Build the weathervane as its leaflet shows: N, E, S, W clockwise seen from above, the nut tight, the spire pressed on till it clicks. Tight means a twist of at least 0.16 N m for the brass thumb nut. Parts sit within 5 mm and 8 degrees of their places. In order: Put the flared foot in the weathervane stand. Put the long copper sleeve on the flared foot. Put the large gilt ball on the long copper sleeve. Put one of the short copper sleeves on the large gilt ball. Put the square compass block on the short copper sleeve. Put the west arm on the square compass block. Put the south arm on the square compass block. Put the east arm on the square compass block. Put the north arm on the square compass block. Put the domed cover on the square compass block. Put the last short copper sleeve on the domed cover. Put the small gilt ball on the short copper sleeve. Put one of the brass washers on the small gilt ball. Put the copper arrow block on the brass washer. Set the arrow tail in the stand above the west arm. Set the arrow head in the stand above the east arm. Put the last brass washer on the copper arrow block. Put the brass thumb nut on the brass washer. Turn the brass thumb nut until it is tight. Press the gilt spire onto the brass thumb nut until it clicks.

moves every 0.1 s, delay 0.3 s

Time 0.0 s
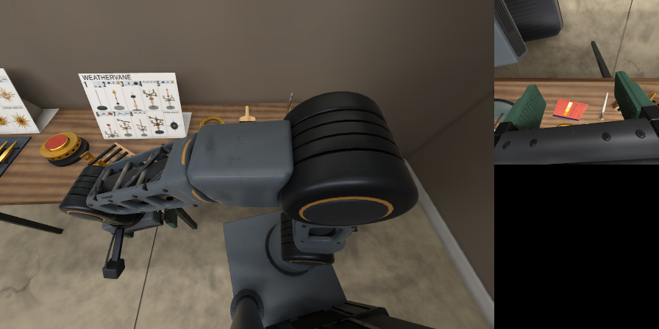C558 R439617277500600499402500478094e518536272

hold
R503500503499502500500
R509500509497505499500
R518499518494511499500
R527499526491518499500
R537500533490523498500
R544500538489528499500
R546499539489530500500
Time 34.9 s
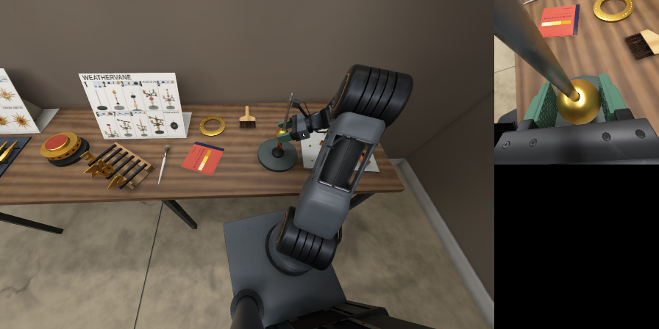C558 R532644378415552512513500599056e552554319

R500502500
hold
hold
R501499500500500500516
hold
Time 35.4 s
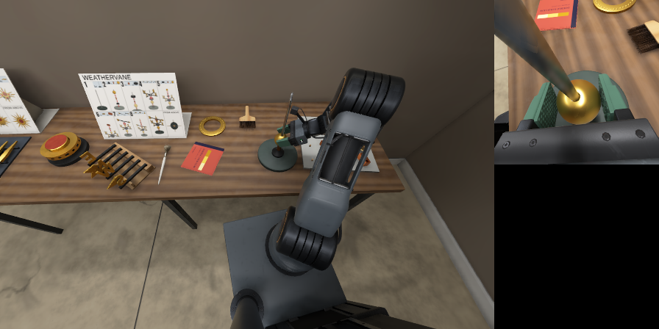C558 R532649378416552512514500599056e553557321

hold
hold
hold
hold
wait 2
R504498500
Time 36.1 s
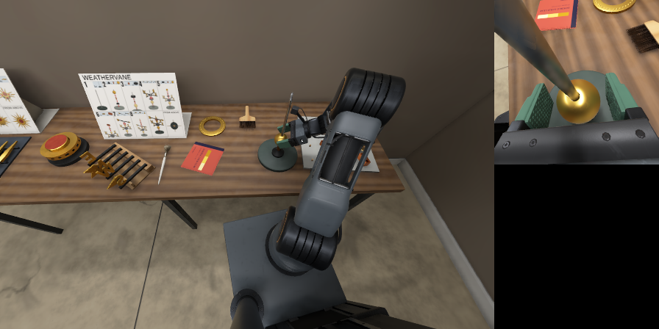C558 R532648378416552512514500599072e553556321

R509496499
R517492498
R523490499500500500465
R529491504500502500500
R531494512500506499500
R531500525499510498500
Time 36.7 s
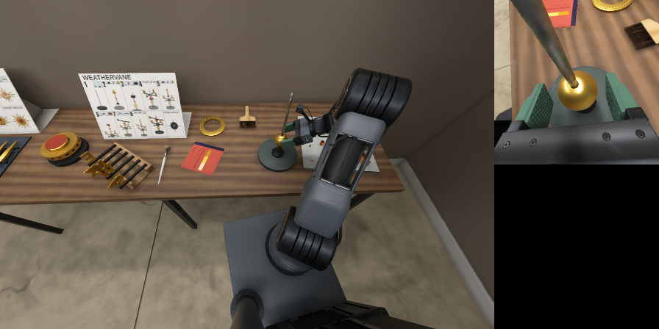C558 R539645378416552512514499599072e556556320

R531506536499514498500
R529512545500517499500
R529515550500520499500
R529515552500521500500
R529515552501521500500
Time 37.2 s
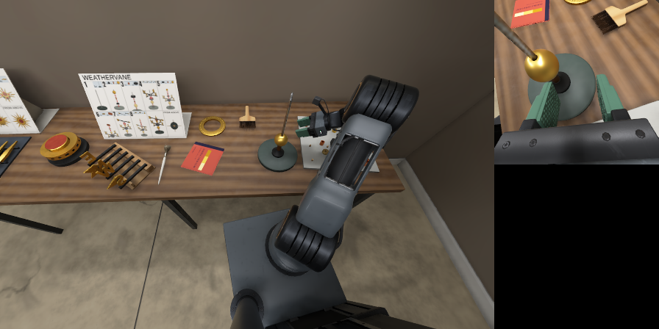C558 R556646393421554529534500594043e563563323

R528517549501521500500
R525519544501519501500
R519520535502515501500
R513520524502511501500
R507517513501507500500
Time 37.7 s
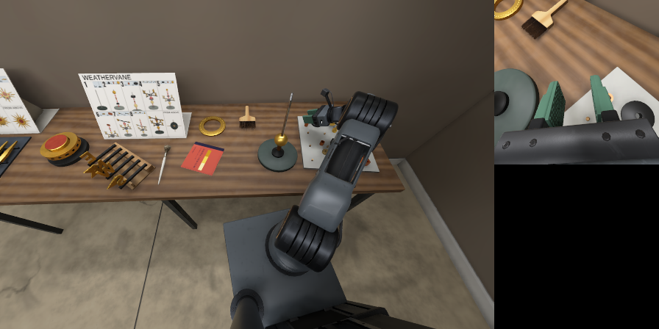C558 R572655420436553555566501575037e569579332

R502513505
R500507501
hold
hold
hold
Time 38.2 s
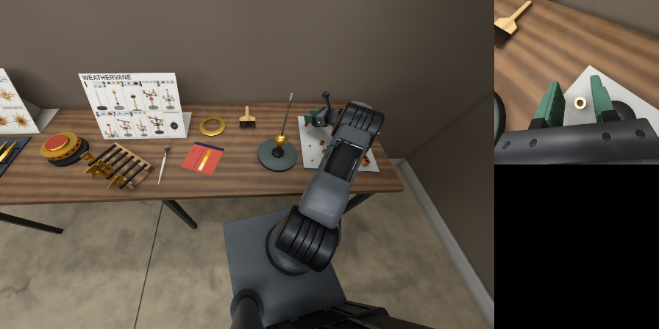C558 R575663426442552563574500568037e570587335

R499503500
R499506500
R500509499
R500511499
R500511499
R500509500
